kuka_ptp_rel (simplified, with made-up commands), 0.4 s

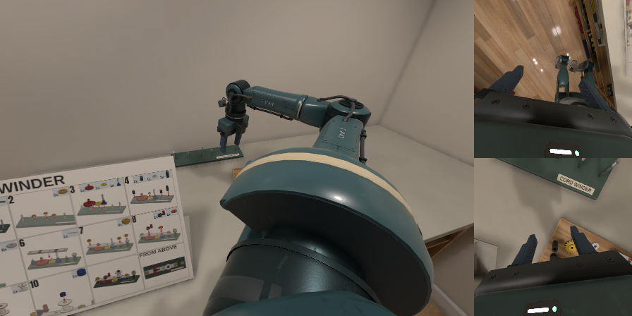R joints 86 102 -82 93 -90 83 8, 335 -612 145, 18 -5 -98, -30 -96 -1, 66. L joints -3 124 33 118 -46 96 -138, 306 294 338, 0 0 -100, 0 -100 0, 110. Torso joints 346. Base. Head -66 34. Camera 66 -81 492, 34 -75 -56, -91 -41 0

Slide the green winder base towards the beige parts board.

R: PTP_REL {A1 -3.26, A2 -18.77, A3 0.52, A4 -23.62, A5 -6.22, A6 -5.98, A7 14.62}
